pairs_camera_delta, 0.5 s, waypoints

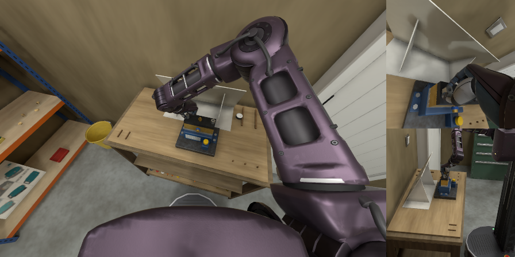R -26 -60 584, 0 54 84, 70 -60 39, 5, tips 14 28 104, 13 53 105, 6 38 53, -9 36 47, -18 35 43. Base. Head 0 57. Camera 653, 0 -54 -84

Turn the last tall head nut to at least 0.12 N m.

position x=+0 y=-1 z=+0 rotation rx=-0.1 ry=+6.4 rz=+9.7 grip=+11 thumb thumb_x=+0 thumb_y=-10 thumb_z=-1 index index_x=+0 index_y=+8 index_z=+0 middle middle_x=+0 middle_y=-1 middle_z=+3 ring ring_x=+0 ring_y=+0 ring_z=+1 little little_x=+1 little_y=-1 little_z=+1 | base forward=+0 left=+0 turn_left=+0.0 | head pan=-0.1 tilt=+0.0
